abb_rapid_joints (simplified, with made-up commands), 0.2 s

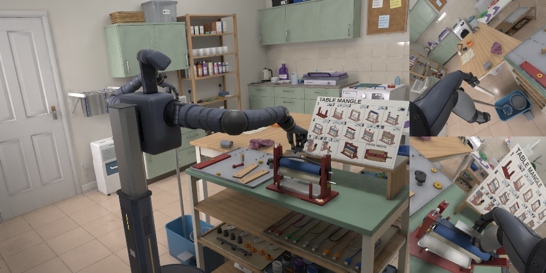R joints 77 101 -83 108 77 -45 13, 455 -538 209, 6 -10 -99, 100 -1 6, 13, tips 15 31 124, 23 59 125, 6 59 125, -10 43 56, -22 42 51. L joints 76 83 -38 128 86 -94 42, 411 345 388, 0 1 -100, -100 0 0, 75, tips 15 -2 125, 24 -92 125, 6 -92 126, -10 -40 66, -21 -40 59. Torso joints 778. Base. Camera -815 -1355 701, 63 73 -26, 74 -67 -8
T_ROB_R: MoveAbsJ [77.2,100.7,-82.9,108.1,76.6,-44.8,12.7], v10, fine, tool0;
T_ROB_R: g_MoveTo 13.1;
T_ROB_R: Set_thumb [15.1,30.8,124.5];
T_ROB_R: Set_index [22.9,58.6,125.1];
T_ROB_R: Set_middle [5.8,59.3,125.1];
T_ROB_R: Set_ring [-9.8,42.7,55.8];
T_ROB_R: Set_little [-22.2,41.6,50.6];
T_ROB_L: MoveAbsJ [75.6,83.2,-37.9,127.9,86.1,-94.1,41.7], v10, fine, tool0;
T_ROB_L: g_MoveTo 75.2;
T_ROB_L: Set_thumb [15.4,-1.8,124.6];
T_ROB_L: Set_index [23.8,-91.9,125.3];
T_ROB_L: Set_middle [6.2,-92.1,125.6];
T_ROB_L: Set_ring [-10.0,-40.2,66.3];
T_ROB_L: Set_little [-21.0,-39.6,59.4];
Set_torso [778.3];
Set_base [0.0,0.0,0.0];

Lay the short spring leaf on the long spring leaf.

T_ROB_R: MoveAbsJ [77.1,100.8,-83.1,108.1,76.6,-44.3,12.5], v10, fine, tool0;
T_ROB_R: g_MoveTo 0.0;
T_ROB_R: Set_thumb [17.0,45.8,120.3];
T_ROB_R: Set_index [21.5,49.4,121.7];
T_ROB_R: Set_middle [6.2,52.8,123.0];
T_ROB_R: Set_ring [-9.9,42.9,55.7];
T_ROB_R: Set_little [-21.9,41.7,50.5];
T_ROB_L: MoveAbsJ [75.5,83.3,-37.9,127.9,86.2,-94.0,41.6], v10, fine, tool0;
T_ROB_L: g_MoveTo 75.4;
T_ROB_L: Set_thumb [15.4,-1.7,124.6];
T_ROB_L: Set_index [23.8,-91.9,125.2];
T_ROB_L: Set_middle [6.2,-92.2,125.6];
T_ROB_L: Set_ring [-10.0,-40.3,66.0];
T_ROB_L: Set_little [-21.4,-39.5,58.7];
